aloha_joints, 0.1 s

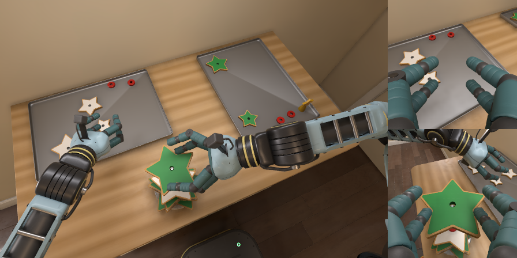R joints 96 40 -80 126 -101 39 -64, 403 96 227, 28 85 -45, 95 -31 0, 78, tips 19 -47 131, 19 47 132, -19 39 134, -19 -39 134. L joints 74 70 -73 110 -115 37 -66, 616 233 133, 78 -37 -50, -43 -90 0, 35, tips 19 26 131, 19 -26 131, -19 -29 131, -19 28 131. Torso joints 621. Base. Camera 270 129 668, 41 -19 -89, -37 -93 4
[1.294, 1.219, -1.269, 1.925, -2.015, 0.638, -1.148, 0.31, 0.019, 0.026, 0.131, 0.019, -0.026, 0.131, -0.019, -0.029, 0.131, -0.019, 0.028, 0.131, 1.672, 0.692, -1.393, 2.196, -1.766, 0.675, -1.125, 0.70, 0.019, -0.047, 0.131, 0.019, 0.047, 0.132, -0.019, 0.039, 0.134, -0.019, -0.039, 0.134, 0.621, 0.000, 0.000, 0.000]

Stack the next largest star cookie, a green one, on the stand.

[1.294, 1.219, -1.269, 1.924, -2.015, 0.638, -1.148, 0.31, 0.019, 0.026, 0.131, 0.019, -0.026, 0.131, -0.019, -0.029, 0.132, -0.019, 0.028, 0.131, 1.611, 0.705, -1.435, 2.223, -1.868, 0.638, -1.101, 0.70, 0.019, -0.047, 0.131, 0.019, 0.047, 0.132, -0.019, 0.027, 0.133, -0.019, -0.026, 0.133, 0.621, 0.000, 0.000, 0.000]
